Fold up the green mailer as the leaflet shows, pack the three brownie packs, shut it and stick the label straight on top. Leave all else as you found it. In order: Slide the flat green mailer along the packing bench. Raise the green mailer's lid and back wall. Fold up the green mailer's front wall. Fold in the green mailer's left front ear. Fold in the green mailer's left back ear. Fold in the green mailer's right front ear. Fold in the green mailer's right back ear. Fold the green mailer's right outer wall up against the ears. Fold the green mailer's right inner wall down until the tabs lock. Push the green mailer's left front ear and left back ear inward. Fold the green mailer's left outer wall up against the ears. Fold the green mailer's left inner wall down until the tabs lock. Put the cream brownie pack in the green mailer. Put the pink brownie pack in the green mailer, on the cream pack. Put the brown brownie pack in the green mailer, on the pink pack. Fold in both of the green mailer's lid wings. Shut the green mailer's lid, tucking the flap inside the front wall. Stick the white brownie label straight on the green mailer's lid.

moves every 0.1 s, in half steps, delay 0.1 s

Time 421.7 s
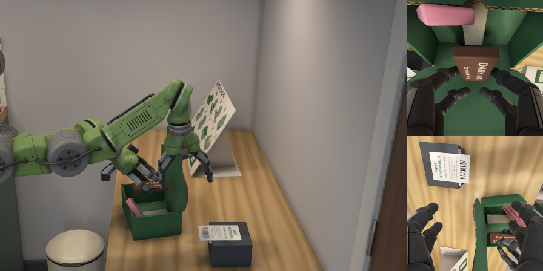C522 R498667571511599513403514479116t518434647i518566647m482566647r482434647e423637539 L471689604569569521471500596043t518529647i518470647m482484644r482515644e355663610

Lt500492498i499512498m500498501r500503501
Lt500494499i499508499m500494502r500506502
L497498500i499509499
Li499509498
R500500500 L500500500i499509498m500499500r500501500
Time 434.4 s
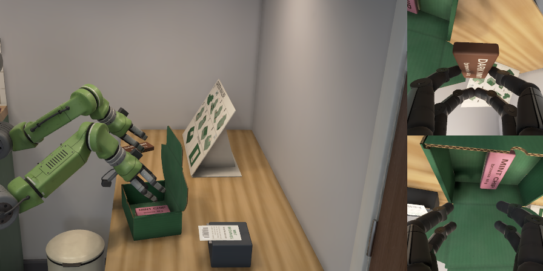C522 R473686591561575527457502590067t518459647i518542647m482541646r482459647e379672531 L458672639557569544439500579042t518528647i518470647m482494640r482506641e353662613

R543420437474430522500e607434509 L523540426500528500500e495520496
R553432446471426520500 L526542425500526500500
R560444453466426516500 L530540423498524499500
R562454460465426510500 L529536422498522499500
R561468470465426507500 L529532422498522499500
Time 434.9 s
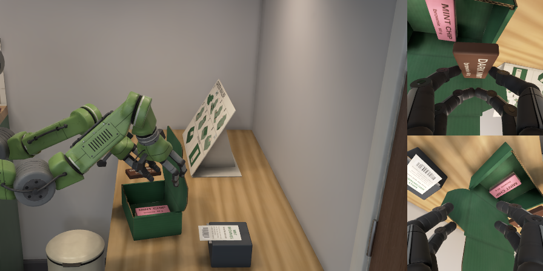C522 R485669576526591533411509544067t518459647i518541647m482541646r482459647e404655532 L465683618566569529459500591042t518528647i518470647m482494640r482506641e352666612

R558480478465426502500 L529532425500520500500
R548492483465428495500 L521524447500514500500
R539502488468434492500 L512510471498510499500
R521502494480458493500 L502502488
R504498498491484495500 Lt500486497i499522494m500497502r500503502
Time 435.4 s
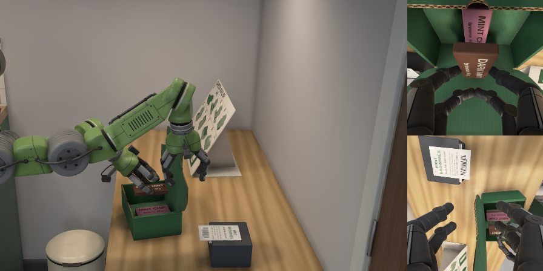C522 R498666571509598515403513478067t518459647i518541647m482541646r482459647e424636537 L472689604569569520472500596042t518528647i518470647m482494640r482506641e356668610

Lt500491498i499515496m500491503r500509503
R496500499 Li499515496m500491503
Li499515496m500494502
Lt500489497i499517495m500499500r500501500
R497500500 Lt500487497i499519495m500503499r500498499
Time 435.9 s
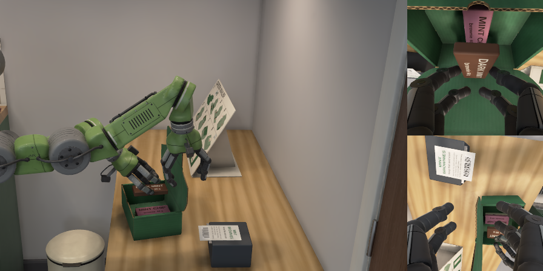C522 R498666571510598514404514475067t518459647i518541647m482541646r482459647e425635538 L471689604569569520472501596043t518529647i518470647m482485644r482514643e356668610

R497500500 Li499519495m500504499r500496499
R497500500 L498498499t500486496i499520494
Li499519495
Lt500487497i499519495r500501500
Li499519495m500499500
Rt501506500i500494500m500494500r500506500 L502516501t500488497i499518495
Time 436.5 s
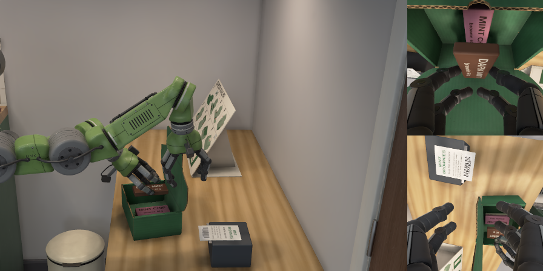C522 R498666571511598514404514475067t518459647i518541647m482541646r482459647e425636539 L472689604569569520472501596042t518529647i518470647m482489643r482511642e356668610

Rt501511500i500489500m500489500r500511500 L505544504i499518495m500498500
Rt500512500i500488500m500488500r500512500 L506562505i499518495
Rt500512500i500488500m500488500r500512500 L506558505t500486497i499520495m500501500r500499500
Rt500504499i500495499m500495499r500505499 L503548503500500500500t500484496i499523493m500505499r500495499
Rt500513496i500481495m500481495r500519495 L499540502t500481494i499527491m500508497r500492497
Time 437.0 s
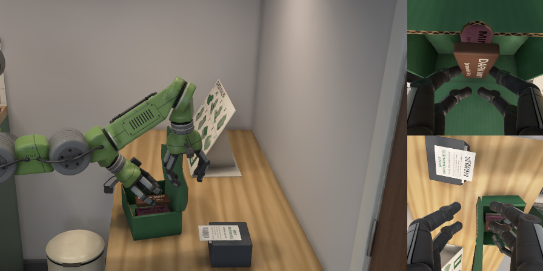C522 R498666571511598514404514475041t518472647i518529647m482529647r482471647e425636539 L473700605569569520472500596042t518529647i518471647m482488643r482512643e356670610

Rt500503500i500496500m500497500r500503500 L497526500t500484495i499524492m500504498r500496498
Rt500507499i500490498m500491498r500509498 L498510499t500489497i499517495m500495502r500505502
Rt500496502i500505502m500505502r500495502 Lt500488497i499518495
Lt500486496i499520494m500498501r500502501
Lt500482495i499524493m500505498r500495498
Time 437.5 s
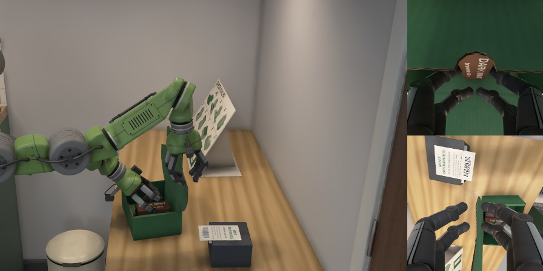C522 R498666571511598514404514475021t519481645i518518645m482518645r482482645e425636539 L473706605569569520472501596042t518529647i518471646m482489643r482511643e355671610

Lt500479494i499528491m500510496r500491496
Lt501477493i499531489m500511495r500489495
R497496500 Lt501476492i499533487m500509495r500491495
Lt500477493i499532489m500506497r500493497
Lt500479493i499530489m500505498r500495498
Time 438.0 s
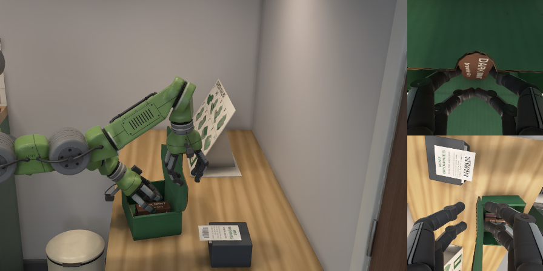C522 R498666571511598514404514475030t519477647i518523646m482522646r482478646e425636539 L474706605569569520472501596041t519529647i518471646m482494640r482506640e355671610

Li499529490m500504498r500496498
Li499528490m500503498
L498498499t500480494i499528490r500497498
Li499528490
Li499528491
Li499528491
Li499528491
Li499528491
Li499528490
Li499528490
Lt500481494i499527491m500503499r500497499
L497500500t500491498i499513497m500502500r500498500
L497502500t500501500i500500501m500499500r500501500
L497504500i500499500
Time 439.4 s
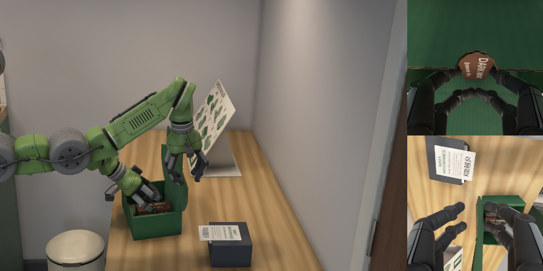C522 R498666571511598514404514475030t519477647i518523646m482522646r482478646e425635539 L474706605569569520472501596042t518529647i518471646m482493641r482507641e355671610

Lt500501500i500499500m500498500r500502500
Lt500502500i500499500m500498500r500502500
Lt500503500i500498500m500497500r500503500
Lt500508500i500491500m500482504r500518504
Lt500510500i500488500m500474505r500526505
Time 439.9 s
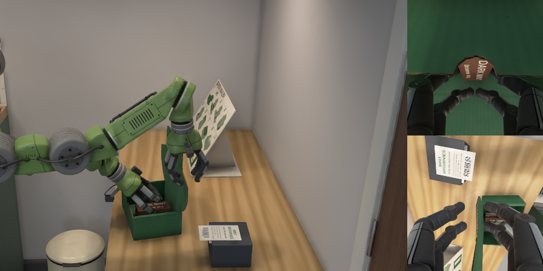C522 R498666571511598514404514475030t519477647i518523646m482522646r482478646e425635539 L473706605569569520472501596048t518532647i518468647m482491641r482509641e355672610

Lt500506499i500492499m500477504r500523504
Lt500501500i500498500m500485502r500515502
Lt500498500i500502500
Li500503500
Lm500498500r500502500
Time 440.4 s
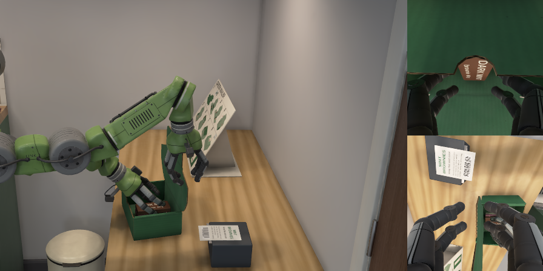C522 R498666571511598514404514475030t519477647i518523646m482522646r482478646e425635539 L473706605569569520472500596065t518540647i518459647m482463646r482537646e355672610

hold
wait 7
L496466502t500496500i500503500m500503500r500497500
L491432505t500491500i500509500m500509500r500491500
L481412520500504503500t500488499i500512500m500512500r500488500
L469410540501512506500t500488500i500512500m500512500r500488500
